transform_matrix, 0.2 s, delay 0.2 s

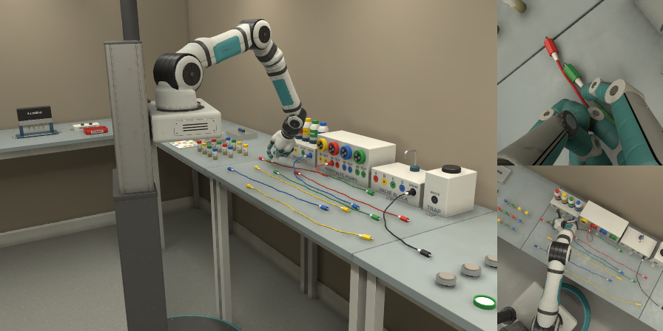R 518 470 39, -15 63 -76, 18 -74 -64, 22, tips 0 31 91, 15 -5 147, -3 -11 126, 8 -12 109, -16 -5 147. Base. Camera -124 -1477 578, 25 93 -27, 96 -27 -3
matrix: 0.972 0.181 -0.152 0.518 0.236 -0.743 0.626 0.470 0.000 -0.644 -0.765 0.039; gripper: 0.022; thumb: 0.000 0.031 0.091; index: 0.015 -0.005 0.147; middle: -0.003 -0.011 0.126; ring: 0.008 -0.012 0.109; little: -0.016 -0.005 0.147
base: 0.000 0.000 0.000

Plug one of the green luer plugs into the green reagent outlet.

matrix: 0.945 0.249 -0.211 0.516 0.326 -0.724 0.608 0.480 -0.001 -0.644 -0.765 0.031; gripper: 0.025; thumb: 0.000 0.028 0.097; middle: -0.008 -0.013 0.121; ring: 0.011 -0.014 0.104; little: -0.016 -0.004 0.146
